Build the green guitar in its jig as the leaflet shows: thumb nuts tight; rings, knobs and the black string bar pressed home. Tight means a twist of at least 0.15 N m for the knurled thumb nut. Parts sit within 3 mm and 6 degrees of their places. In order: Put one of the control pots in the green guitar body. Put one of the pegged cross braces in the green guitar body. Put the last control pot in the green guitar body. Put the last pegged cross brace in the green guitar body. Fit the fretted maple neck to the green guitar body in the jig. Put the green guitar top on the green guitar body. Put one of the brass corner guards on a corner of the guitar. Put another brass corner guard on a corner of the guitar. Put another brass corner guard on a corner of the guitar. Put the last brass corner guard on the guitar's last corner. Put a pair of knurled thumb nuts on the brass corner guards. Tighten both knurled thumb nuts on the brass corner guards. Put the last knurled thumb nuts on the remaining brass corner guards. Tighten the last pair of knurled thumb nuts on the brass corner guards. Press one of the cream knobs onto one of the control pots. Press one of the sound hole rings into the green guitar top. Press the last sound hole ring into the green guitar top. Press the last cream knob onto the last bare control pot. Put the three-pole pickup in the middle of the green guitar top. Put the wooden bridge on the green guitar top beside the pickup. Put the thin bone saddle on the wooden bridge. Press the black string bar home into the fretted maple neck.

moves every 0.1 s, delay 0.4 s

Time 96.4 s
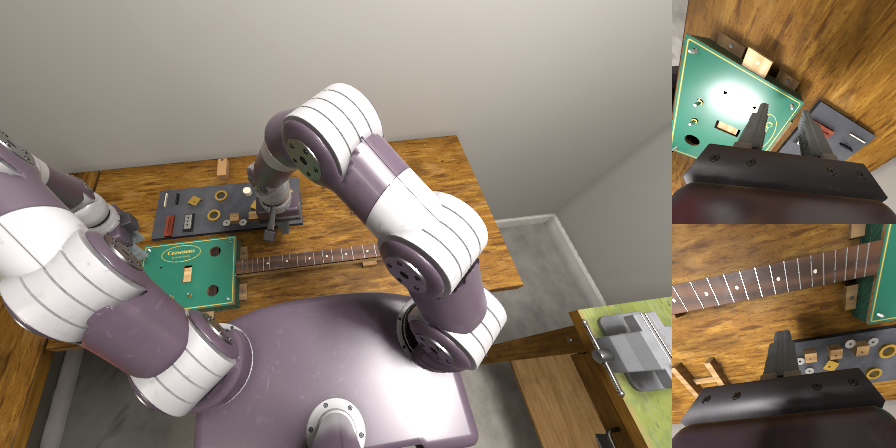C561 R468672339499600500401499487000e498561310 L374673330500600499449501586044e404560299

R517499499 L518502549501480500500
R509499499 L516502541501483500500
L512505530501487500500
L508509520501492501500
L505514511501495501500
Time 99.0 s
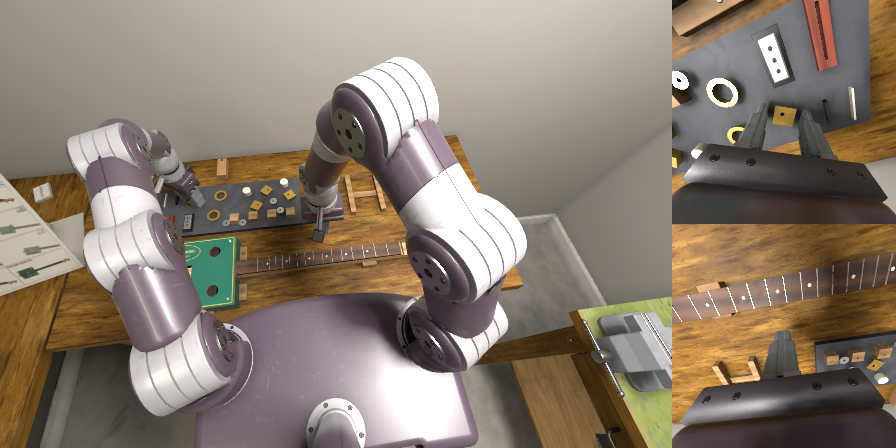C561 R490672338500600500401500487000e511555311 L390689373500600500409500541044e414588325

hold
L501491499
L501481499
L505466495500504500500
L512457488500509500500
R502499499 L523463478500517500500
L533477469499525499500
L540490461498531499500
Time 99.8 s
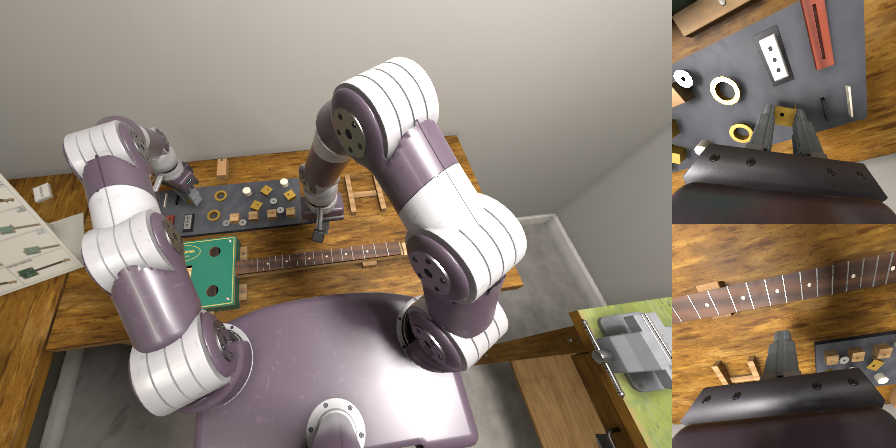C561 R490672338500600500401500487000e511555310 L390686373500600500409500541028e414585324

L545495456499535499500
L545498456499536499500
L543498458499534499500
L537499463499530499500
L531499469500524499500
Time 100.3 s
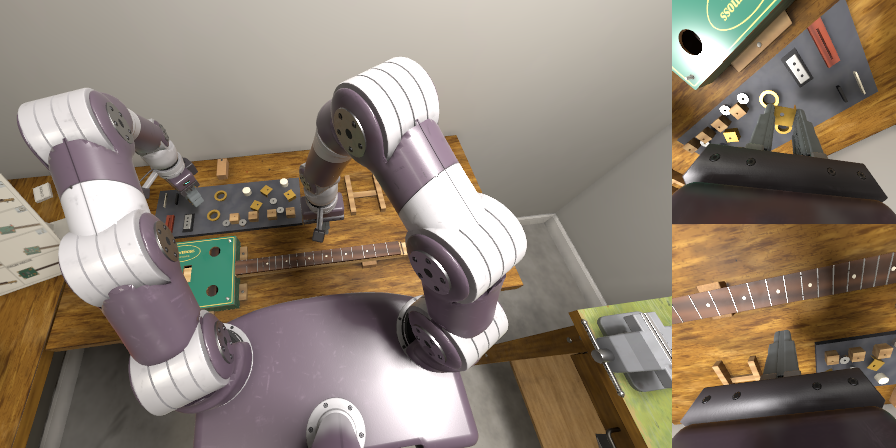C561 R490672339500600500401500487000e511555311 L402672362500600500428500569028e422565317

L522500478499518500500
L516501484499512500500
L509503491500507499500
L505504495
L502503498500501500500
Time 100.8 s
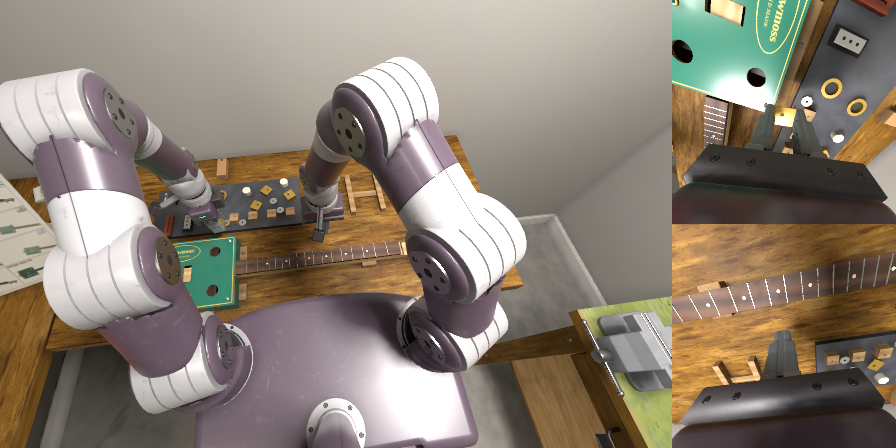C561 R490672339500600500401500487000e510555311 L422672342500600500475500597028e432554309

hold
L501500499
hold
hold
hold
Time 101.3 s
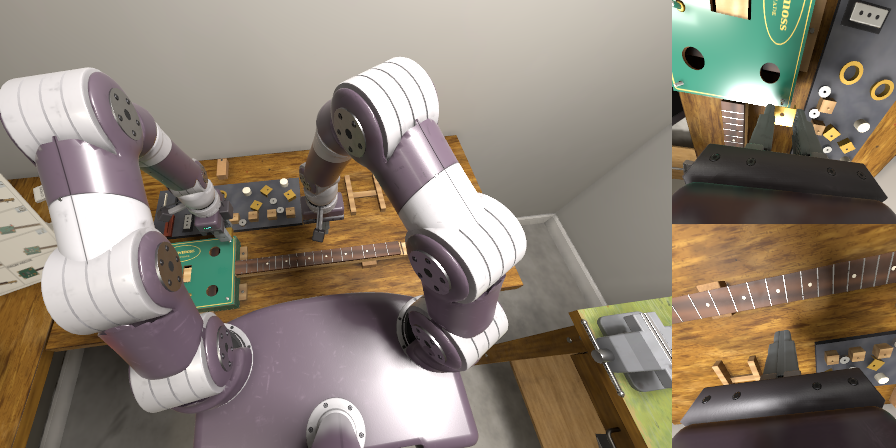C561 R490672339500600500401500487000e511555311 L426673338500600500487500599028e434554308

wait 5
L501500500
L502502500
L502504500
L502505500
L502505500
L501505500
L501505499
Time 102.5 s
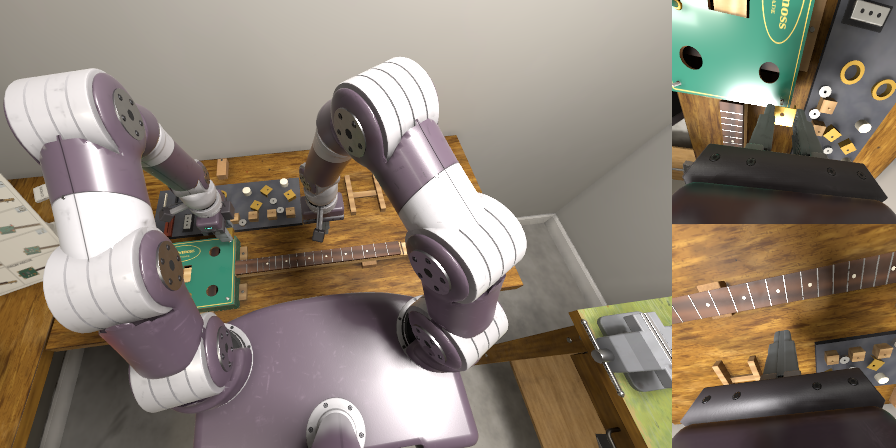C561 R490672339500600500401500487000e511555311 L426674338500600500487500599028e434555309

L501505499
L501505499
L501505499
L500504499
L500504499
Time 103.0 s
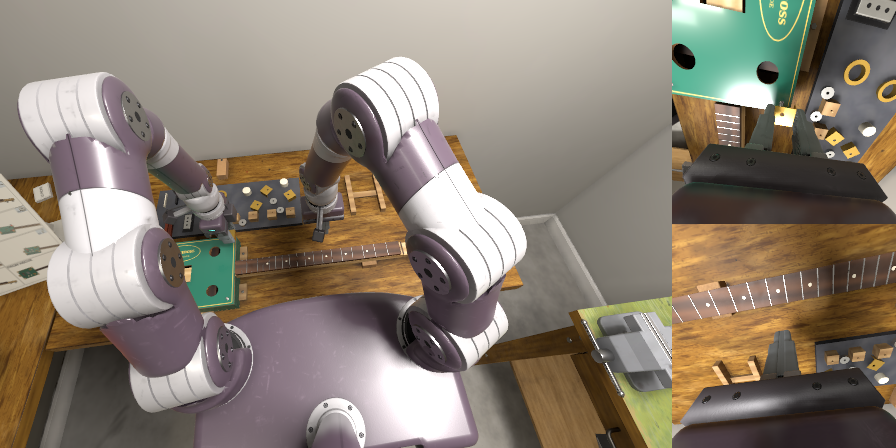C561 R490672339500600500401500487000e511555311 L427678338500600500487500599028e434557311

L500504499
L500502498
L500500497
L500500497
L500501498
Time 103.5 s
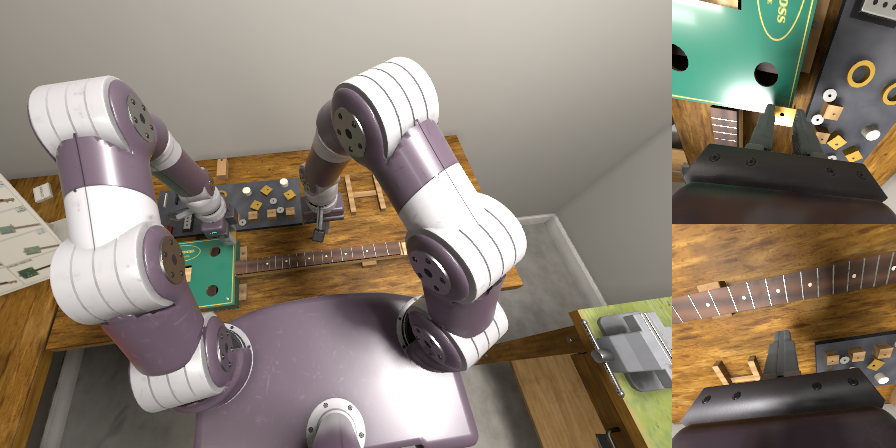C561 R490672339500600500401500487000e511555311 L427680338500600500487500599028e433559312

L500503499
L501504499
L501505499
hold
hold
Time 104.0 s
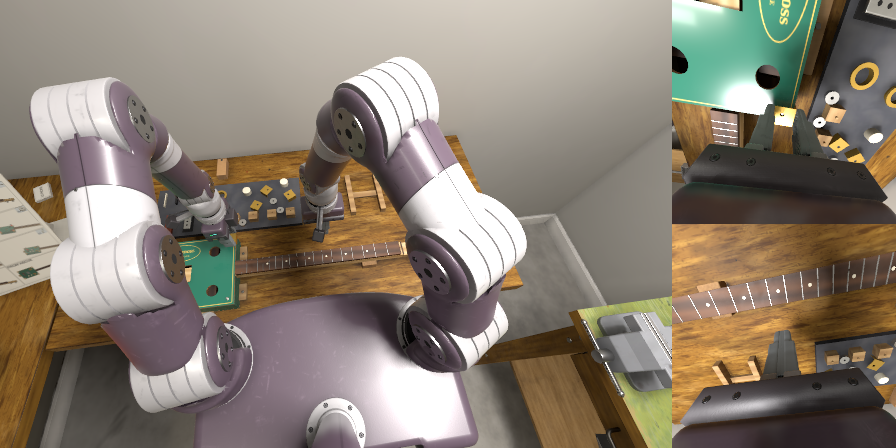C561 R490672339500600500401500487000e511555311 L426682338500600500487500599028e433560313

L501500499500500500510
hold
hold
hold
hold
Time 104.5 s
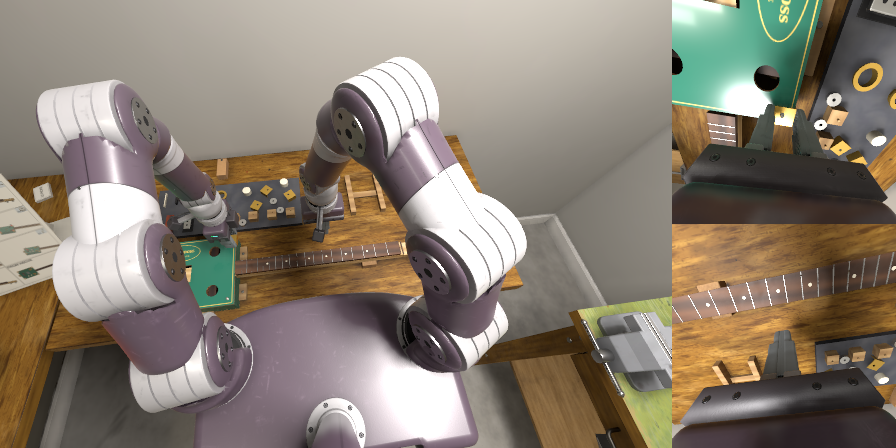C561 R490672339500600500401500487000e511555311 L426683338500600500487500599028e433561314

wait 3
L500489500
L501479500500499500500
L502477503500494500500
L504482506500489500500
L505490513500480500500
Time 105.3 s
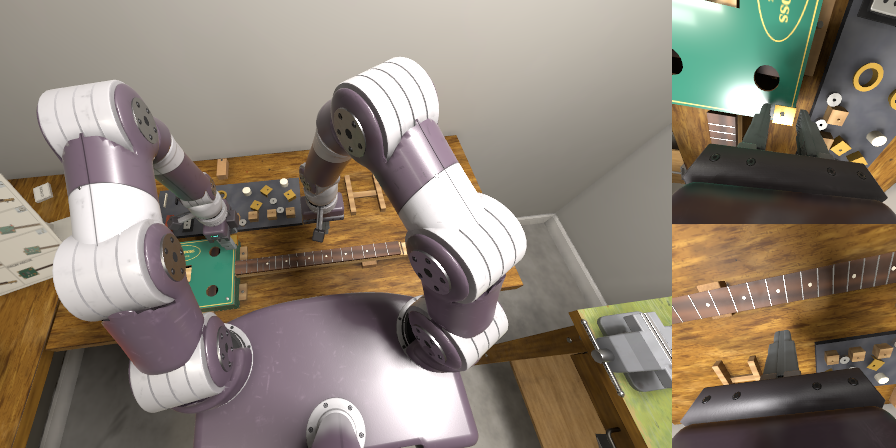C561 R490672339500600500401500487000e511555311 L426683338500600499487501599038e433561314

L507496519500471501500
L510499523500464501500
L511499526500460500506
L511499527500459500500
L511500527501458500500
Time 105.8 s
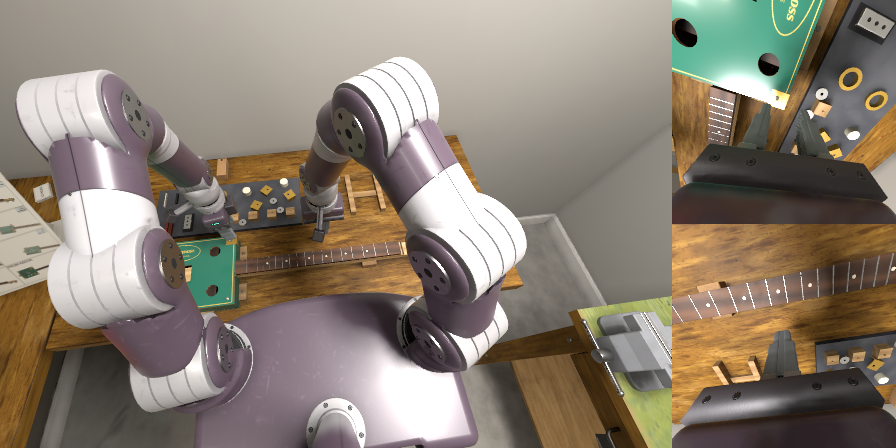C561 R490672339500600500401500487000e510555311 L428675342500600500466500594038e435556310

L511500527501458501500
L511499526501459501500
L512499526500458500500
L511499526501458500500
L511500527501458500500
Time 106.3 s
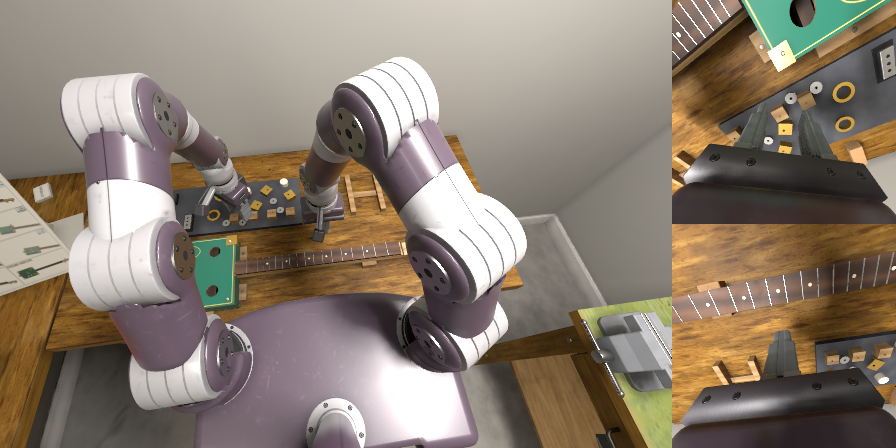C561 R490672339500600500401500487000e511555311 L433675356500600500413500549044e438560316

L511500527501459500500
L511500526500460500500
L510499524500462500500
L508499521501467501500
L507500517501473501500
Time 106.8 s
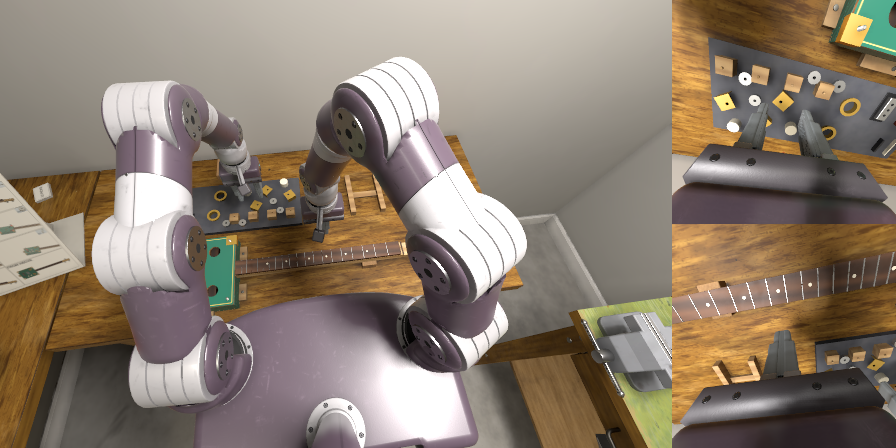C561 R490672339500600500401500487000e510555311 L439675370500600500403500475044e442567322

L506503512501479500500
L504508508501485500500
L502514504501492500500
L502517502501496500500
L501512500
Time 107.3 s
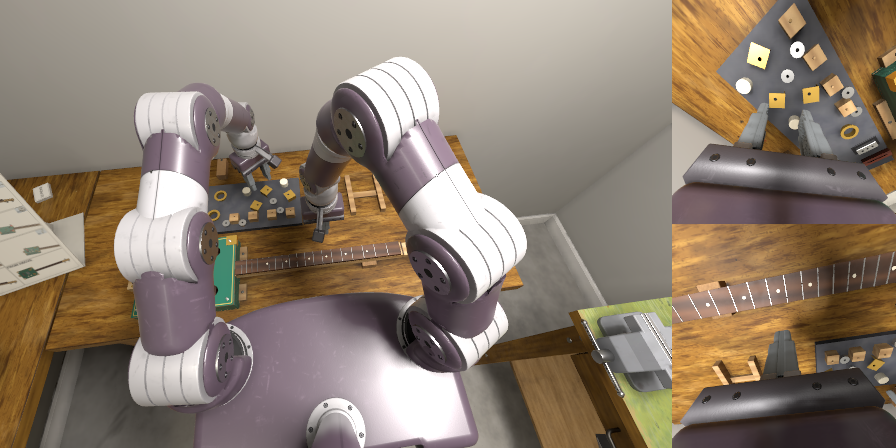C561 R490672338500600500401500487000e510554311 L443675381500600499434499425044e445574327

hold
hold
L500498499500500500500
hold
hold
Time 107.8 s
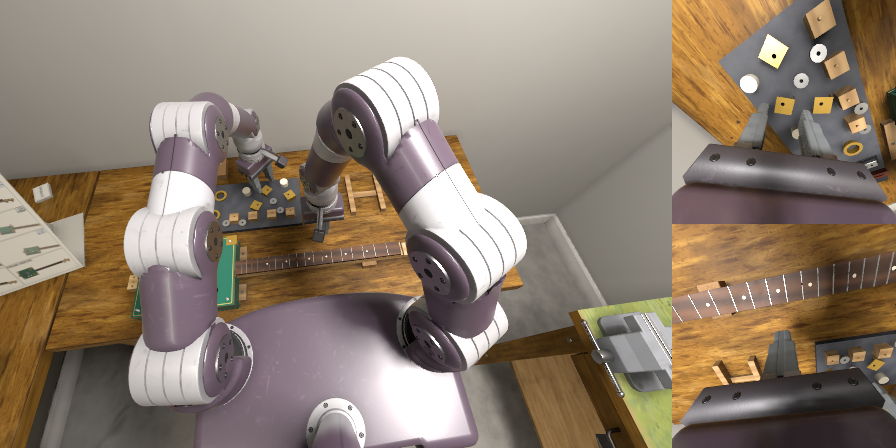C561 R490672338500600500401500487000e510554310 L444681383500600500443500418044e446580330

hold
L501509498
L502517497
L502518498
L501513499
hold
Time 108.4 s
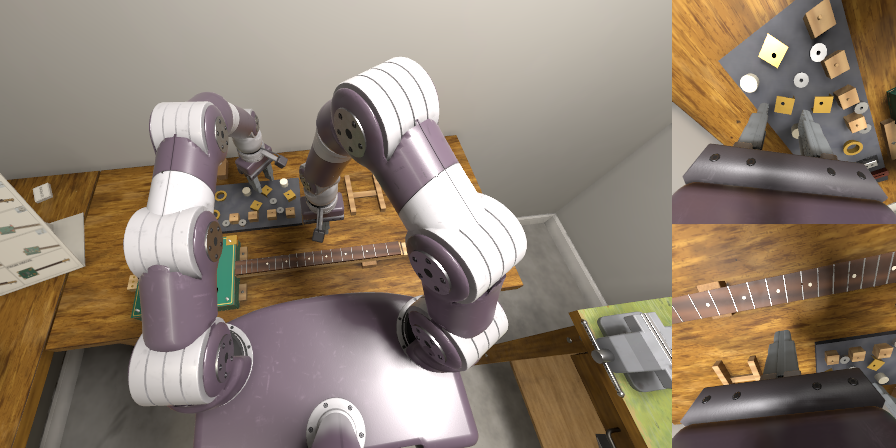C561 R490672338500600500401500487000e510554311 L444681383500600500443500418044e445580330

L500501499
hold
hold
L501499499500500500460
L501499499500500500460
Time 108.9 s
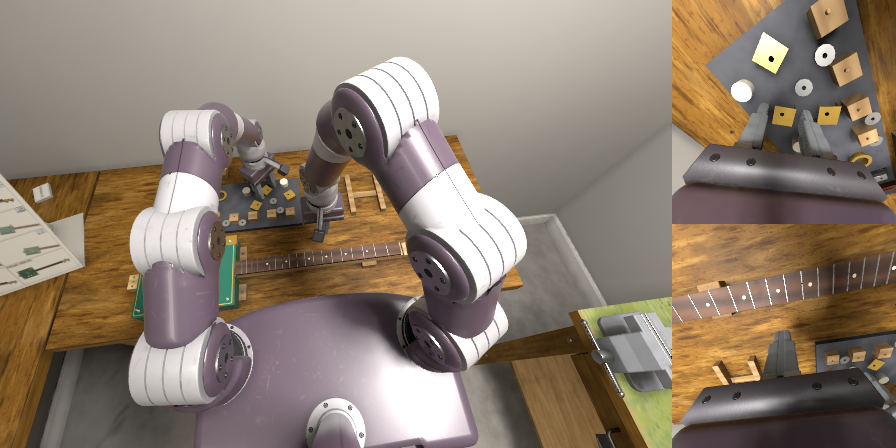C561 R490672338500600500401500487000e510554310 L444689383500600500443500418044e446585331

L501499499500500500473
hold
hold
hold
L500491499
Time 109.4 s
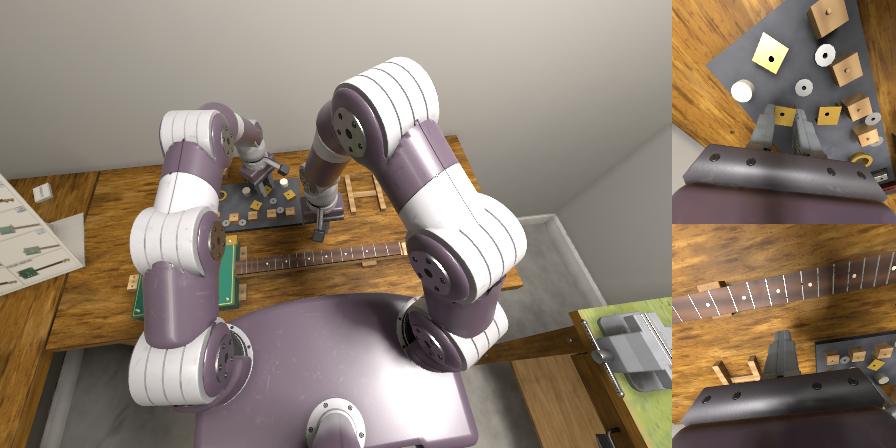C561 R490672338500600500401500487000e510554311 L444689383500600500443500418028e446585332

L500480499
L498465498500501500500
L494457495500502500500
L484465487500505500500
L473480479499509500500
L461492470499513500500
L452497464499516500500
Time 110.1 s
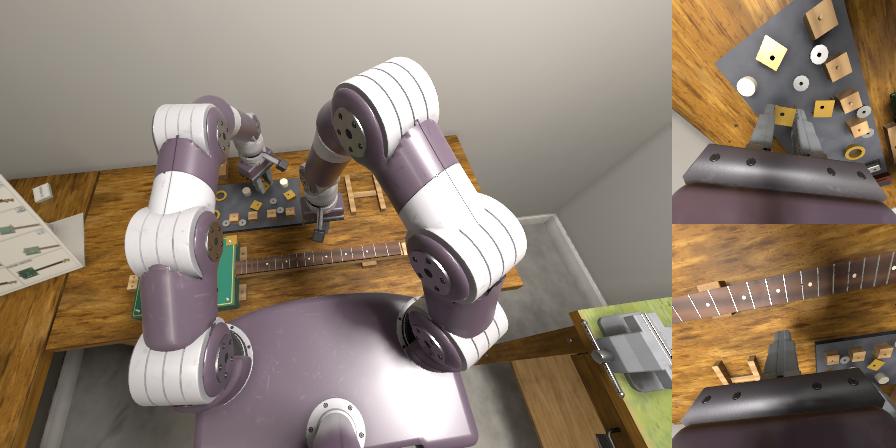C562 R490672338500600500401500487000e510554310 L444681383500600500442500418028e445580329

L448499460500517500500
L447499459499517500500
L447499459499518500500
Re500500500 L446499459499518501500e467490483
L446499459500518501500
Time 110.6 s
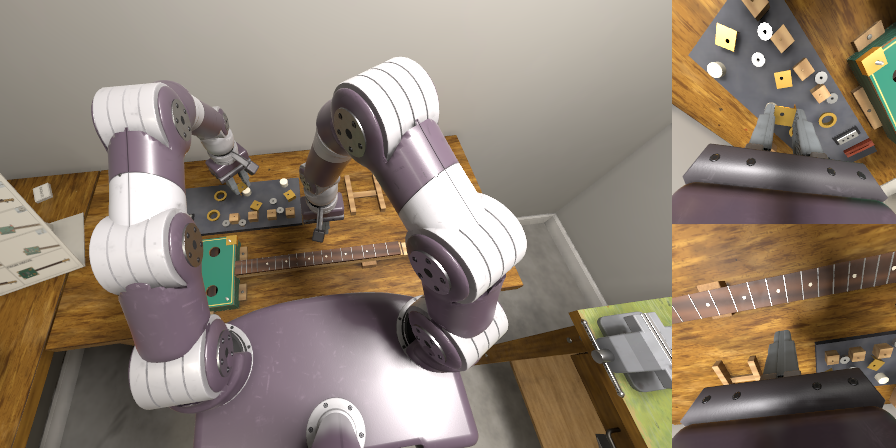C561 R490672338500600500401500487000e510555311 L428672372500600501429501430028e436567321

L447499460500518501500
L449499461499517501500
L452499463499516501500
L458499467500514501500
L466499473500512501500
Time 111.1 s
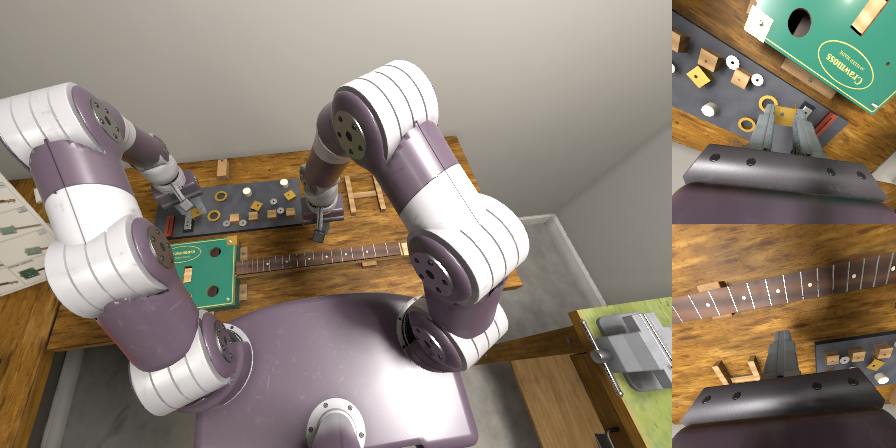C561 R490673339500600500401500487000e511555311 L400673351501600501410501456028e420562312

L474500480499509501500
L482501486499506501500
L491503492
L496503496500501500500
L499503498500501500500
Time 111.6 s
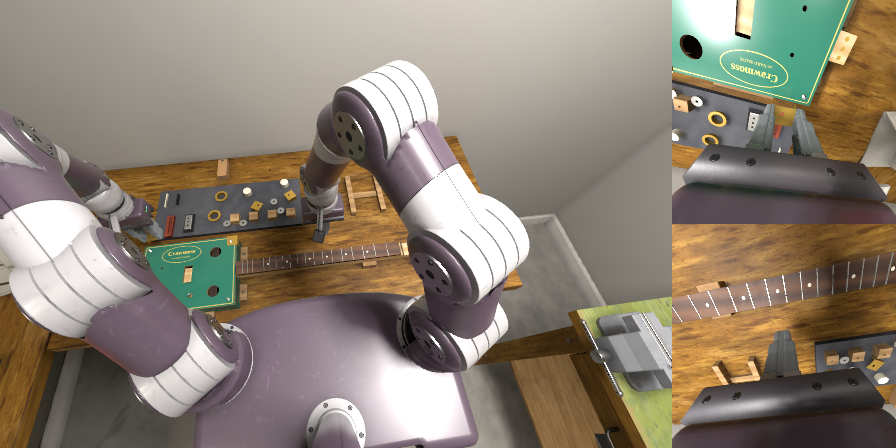C561 R490673339500600500401500487000e511555311 L377672334501600501402501481028e406561302

hold
L501500499
hold
hold
hold
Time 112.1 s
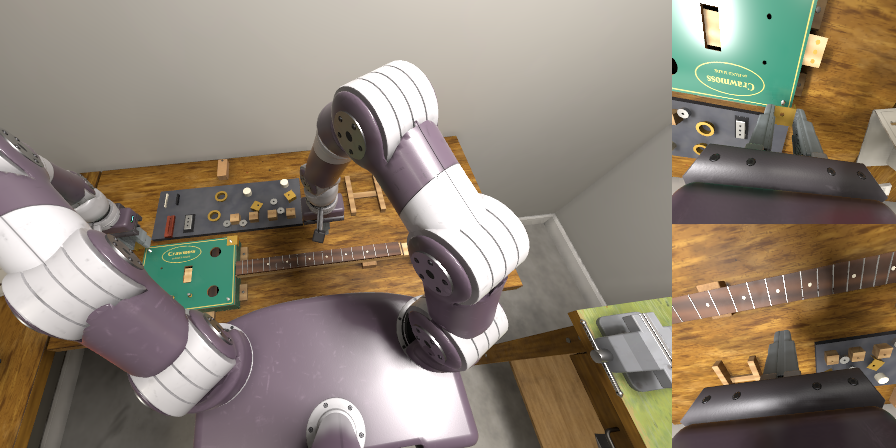C561 R490673339500600500401500487000e511555311 L371674331500600500401500487028e403563300

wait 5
L501500499
L500502500
L500504501
L499505501
L500504500
L500504499
L501504499
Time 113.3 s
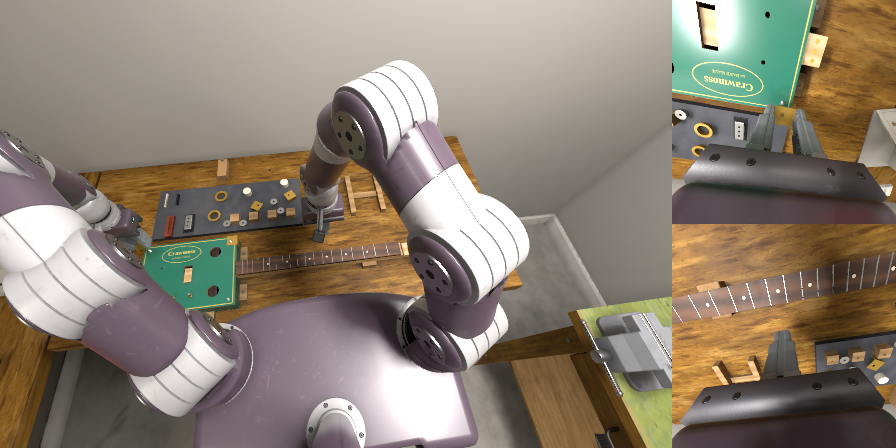C561 R490673339500600500401500487000e511555311 L371675331500600500401500487028e402564301

L501505499
L501505499
L501505499
L501504499
L501503499
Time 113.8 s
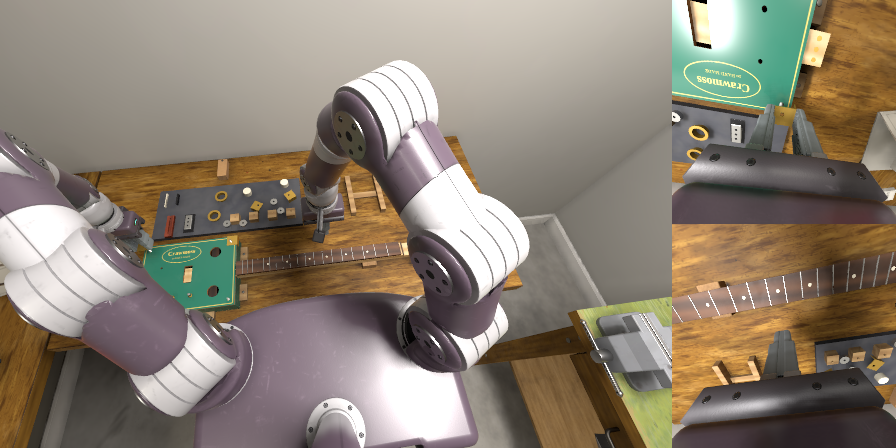C561 R490673339500600500401500487000e511555311 L371678331500600500401500487028e401566302

L502502499
L504501498
hold
L502500498
L501501499
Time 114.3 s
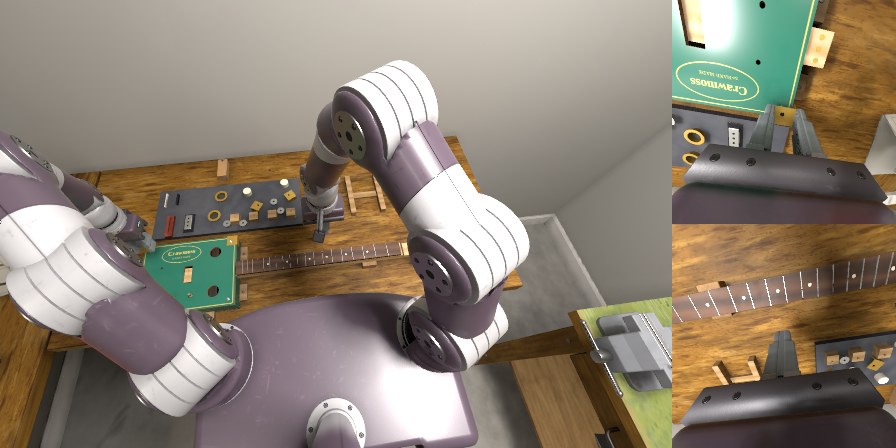C561 R490673339500600500401500487000e511555311 L371681331500600500401500487028e400568303

L501503499
L501505499
L502505499
hold
L501499499
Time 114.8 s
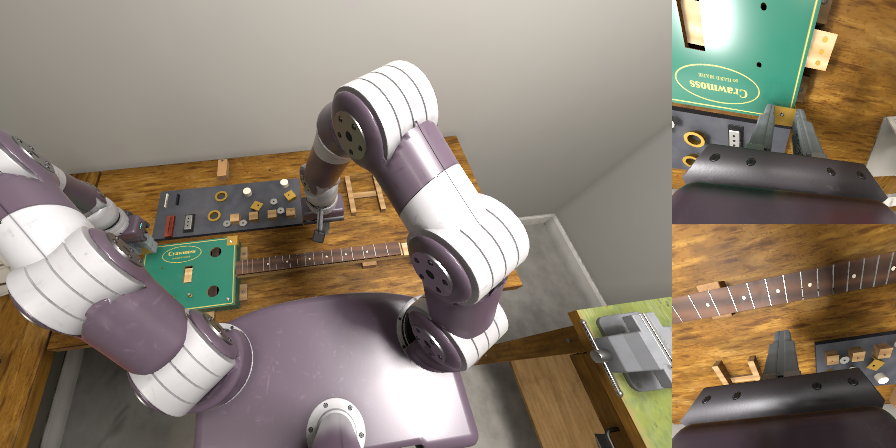C561 R490673339500600500401500487000e511555311 L371682331500600500401500487028e400569303

hold
hold
hold
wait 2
L501499499500500500510
hold
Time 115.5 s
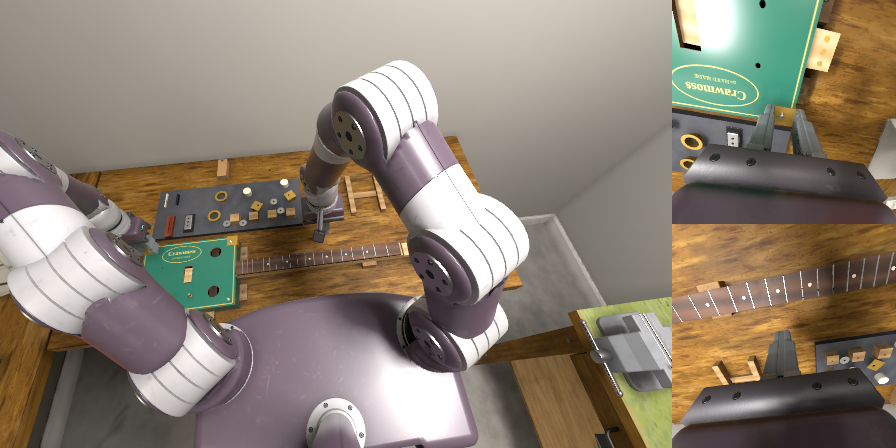C561 R490673339500600500401500487000e511555311 L371684331500600500401500487028e400570303

hold
L501499500
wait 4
L501487499
L502477500500499500500
L507477502500494500500
L513483506500487501500
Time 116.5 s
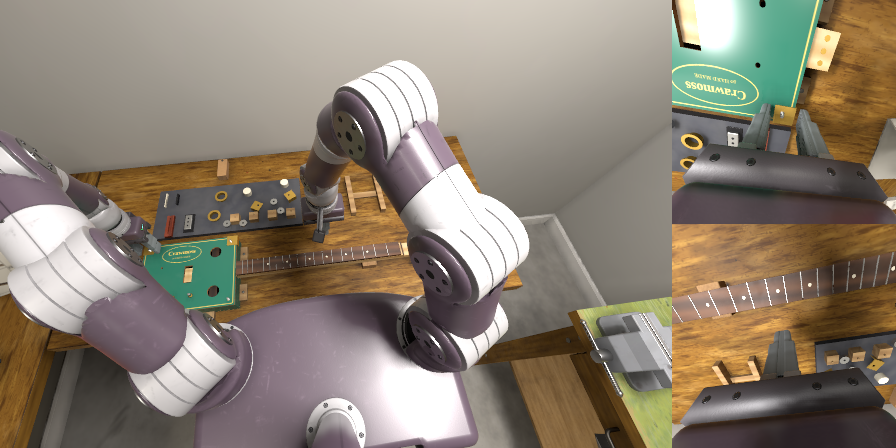C561 R490673339500600500401500487000e511555311 L371684331500600500401500487038e400570303

L522491512500477501500
L530496517500467500506
L536499520500461500500
L539499521500457500500
L540499521500457500500
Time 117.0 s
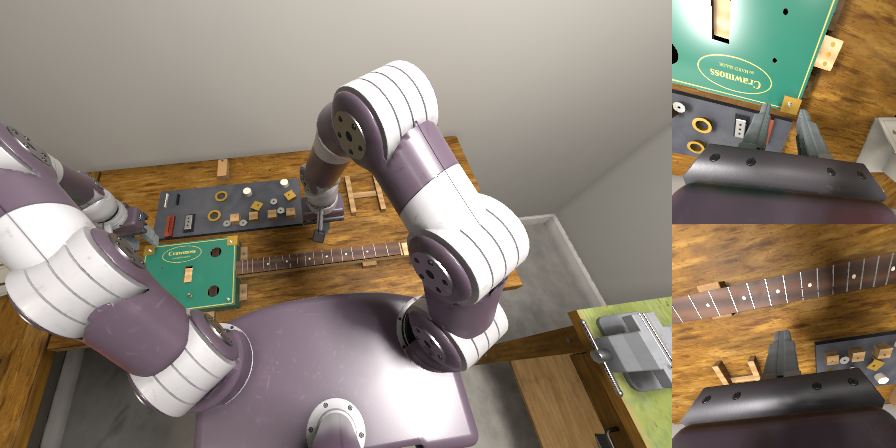C561 R490673339500600500401500487000e511555311 L375676333499600500403499474038e404564302

L541499522500456500500
L541499523501456500500
L541499523501455500500
L540499523501455500500
L540499522500456500500
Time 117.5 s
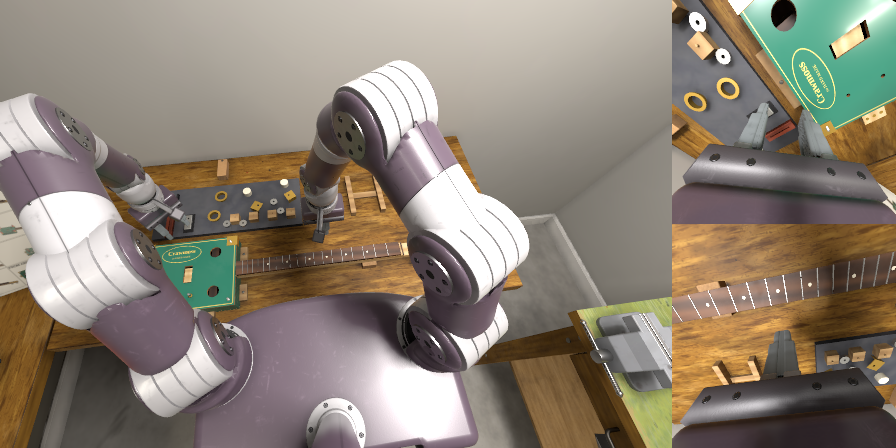C561 R490673339500600500401500487000e511555311 L393675343499600499445499417044e414562308

L540499522501457500500
L541500522501456500500
L539500522501457500500
L538499522501458500500
L534499519501462500500
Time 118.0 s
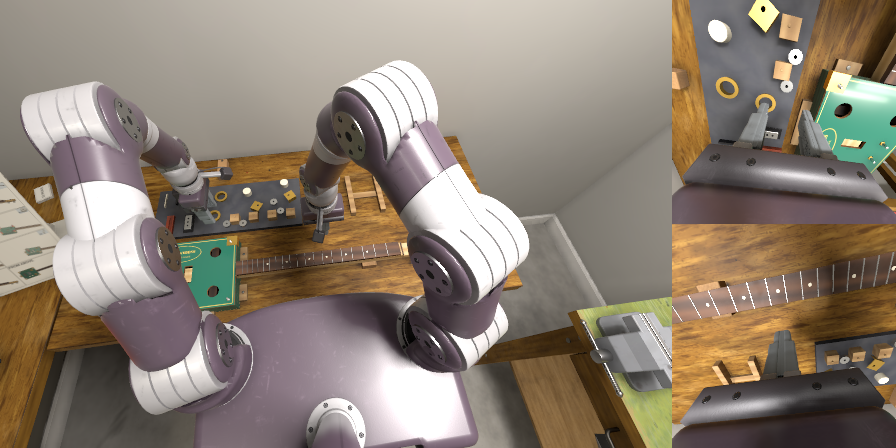C561 R490673339500600500401500487000e511555311 L414675355499600499521499402044e426563315

L529500516501468500500
L522503511500477500500
L516506508500483500500
L509513505501490499500
L504517502501495499500
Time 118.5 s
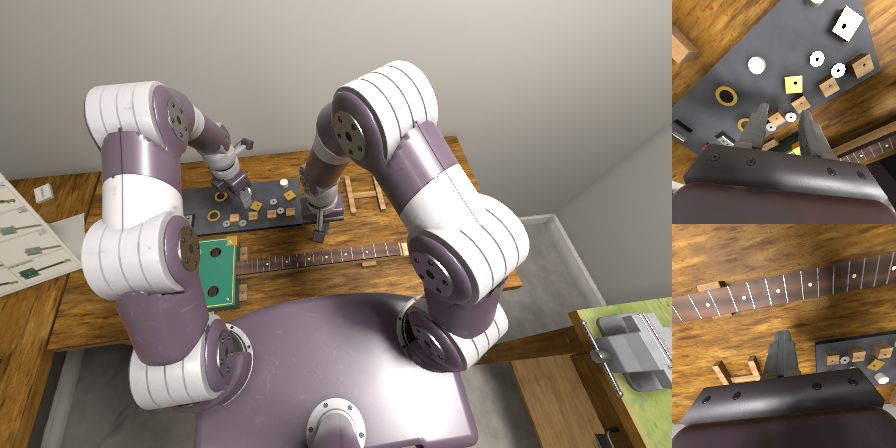C561 R490673339500600500401500487000e510555311 L433675366499600500581500441044e438566320

L502513500
L501504499
hold
hold
hold
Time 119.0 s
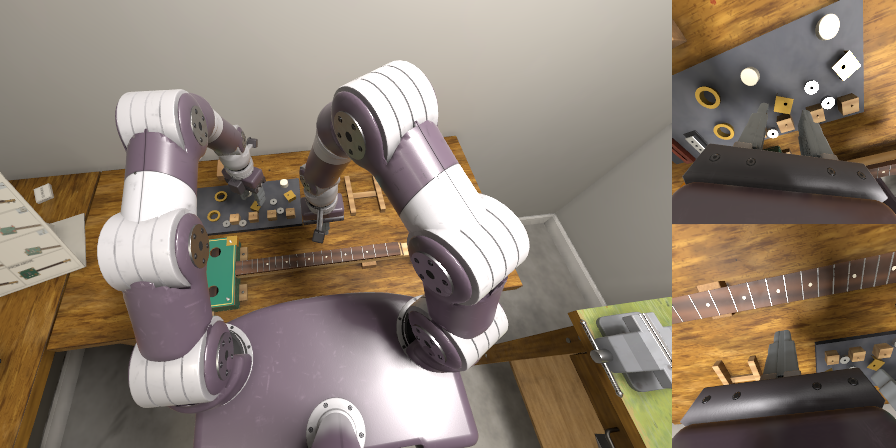C561 R490673339500600500401500487000e511555311 L438681369500600500592500460044e442571324

hold
hold
L500506499
L500512498
L500514498
L500511499
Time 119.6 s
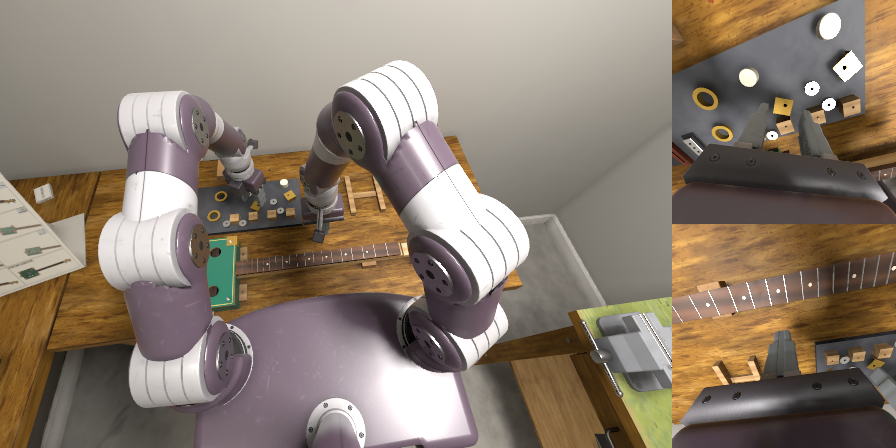C561 R490673339500600500401500487000e511555311 L439682369500600500592500460044e442572325

L500510499
L501508499
L501505499
hold
hold
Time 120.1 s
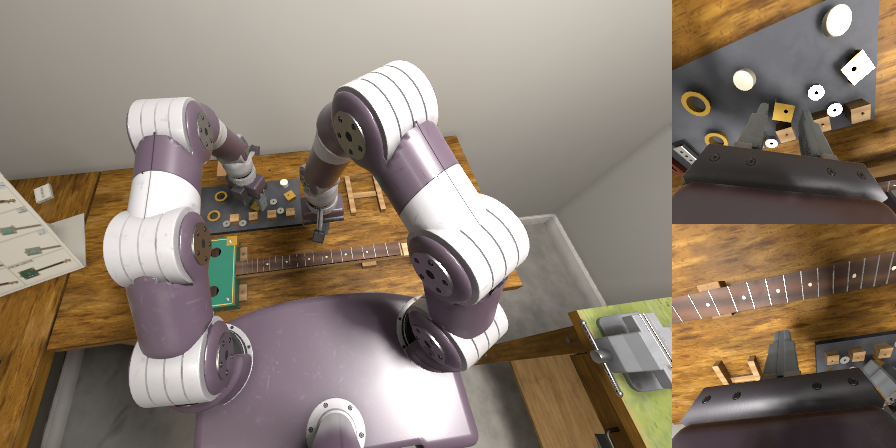C561 R490673339500600500401500487000e511555311 L438688369500600500592500460044e442576326

hold
L500499499500501500460
L500499499500501500460
L501499499500500501467
L501499499
L501499499500500500500
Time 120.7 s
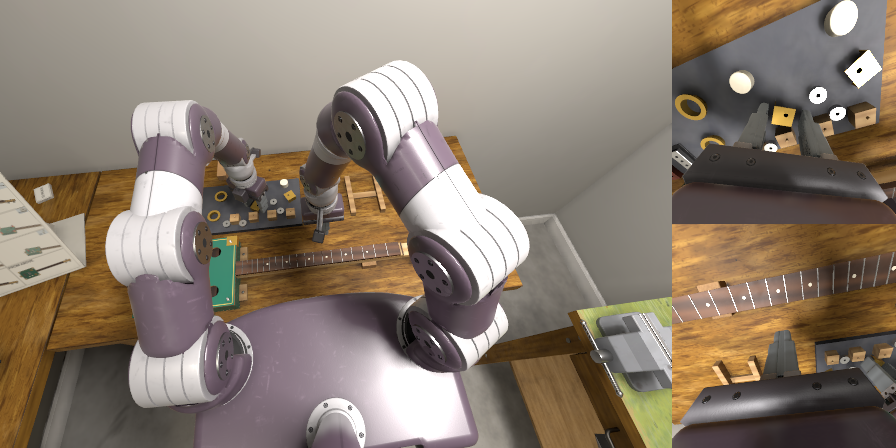C561 R490673339500600500401500487000e511555311 L438690369500600500592500460044e442578327

hold
hold
L500491500
L500480499
L499465498
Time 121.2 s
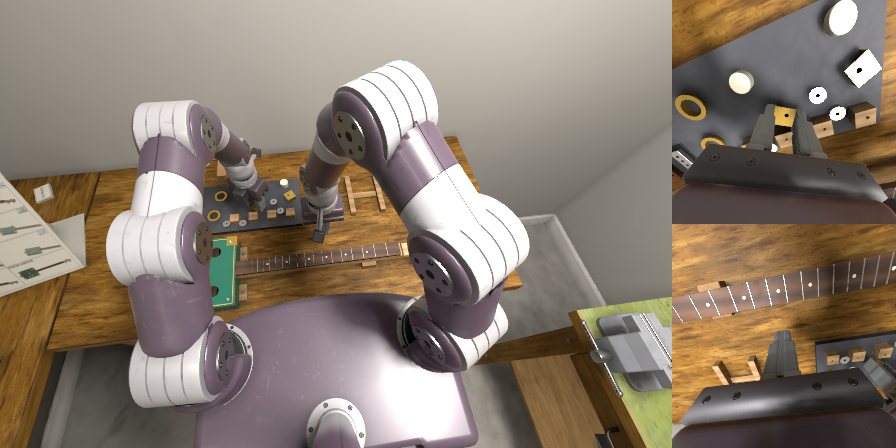C561 R490673339500600500401500487000e510555311 L438690369500600500592500460027e442578327

L498456496500499500500
L492463488500497500500
L484478477499496500500
L473492465499493500500
L466497455499491500500
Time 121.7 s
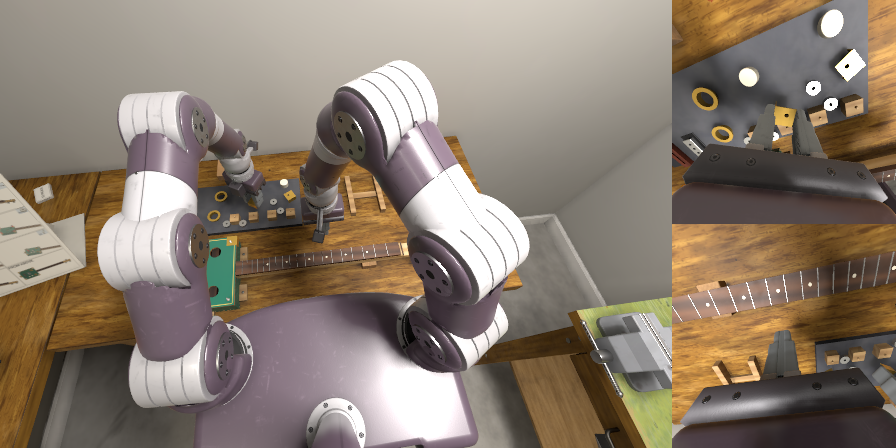C561 R490673338500600500401500487000e511555310 L438680369500600500592500460027e442572324

L462499449500490500500
L461498446499490501500
L460498445499490501500
L460499446499490501500
L459500445499489500500
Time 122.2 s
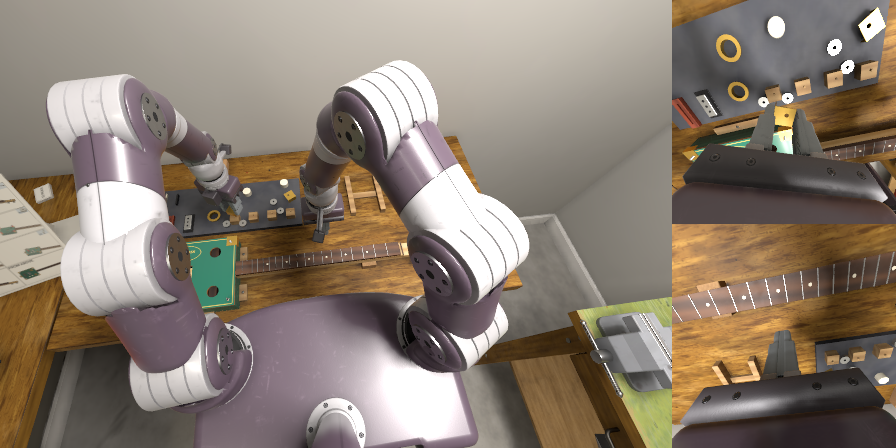C561 R490673339500600500401500487000e511555311 L426673353501600501595500470027e436560314

L460499445499489500500
L460499446499490501500
L460499445499490501500
L462499448499490501500
L464499450499490501500
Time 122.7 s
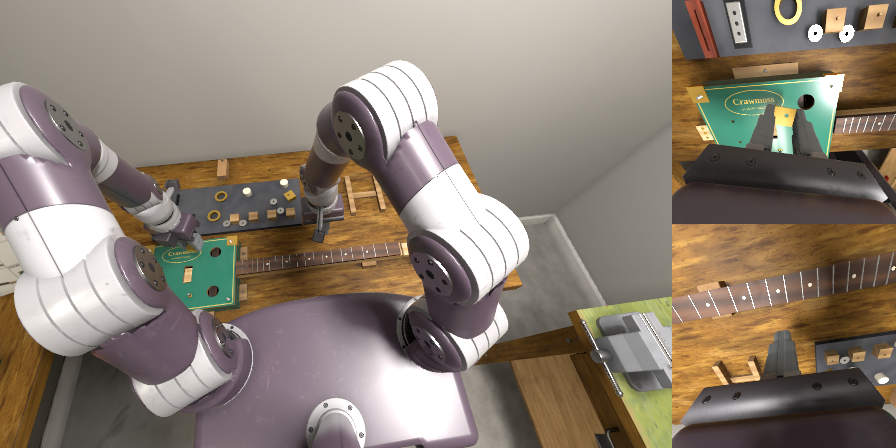C561 R490673339500600500401500487000e511555311 L405673326501600501599499488027e422554301

L469499457499492501500
L473499463499493501500
L481500473499495501500
L487501481499496501500
L493502489
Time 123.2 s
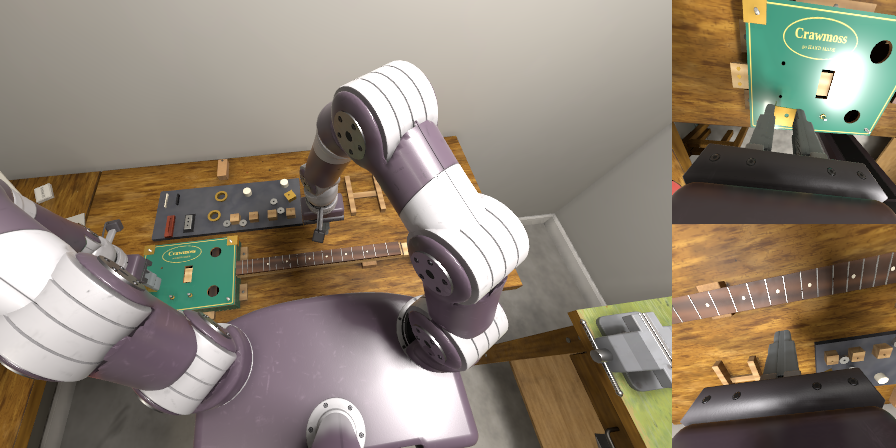C561 R490673339500600500401500487000e511556311 L385672300501600501600499506027e409552286

L497504494
L499503498
L500502499
hold
hold
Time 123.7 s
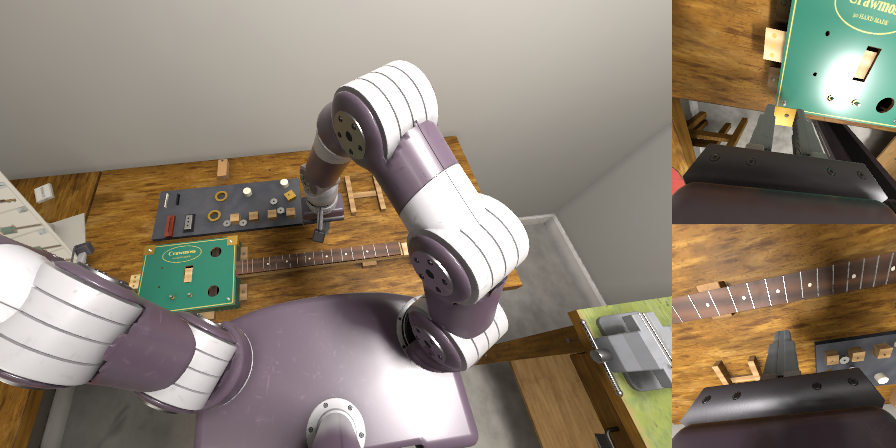C561 R490673339500600500401500487000e511556311 L377673290500600500599500513027e403553278

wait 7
L501500499
L500502498
L500504497
L500505497
L500504498
L500504499
